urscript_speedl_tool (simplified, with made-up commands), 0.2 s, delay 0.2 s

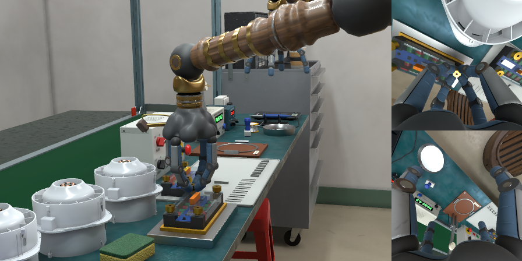R 295 151 1984, 0 100 0, -32 0 -95, 195, tips 0 -110 179, 109 0 179, 0 109 179, -109 0 179. L -18 351 1203, 0 100 0, -82 0 57, 14, tips 0 17 178, 17 -1 178, 0 -17 178, -17 0 178. Base. Camera 426, -1 18 98, 100 3 0

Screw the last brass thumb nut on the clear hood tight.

right: speedl(in_tool([0.000, 0.000, 0.000, 0.00, 0.00, 0.00]), a=5)
right: rq_move(0)
right: set_thumb([0.000, 0.000, 0.000])
right: set_index([0.000, 0.000, 0.000])
right: set_middle([0.000, 0.000, 0.000])
right: set_ring([0.000, 0.000, 0.000])
left: speedl(in_tool([-0.002, -0.001, -0.001, 0.00, -0.01, -0.20]), a=5)
left: rq_move(238)
left: set_thumb([0.000, 0.035, 0.015])
left: set_index([0.065, 0.000, 0.030])
left: set_middle([-0.006, -0.050, 0.020])
left: set_ring([-0.056, 0.005, 0.021])
set_base([0.000, 0.000, 0.00])
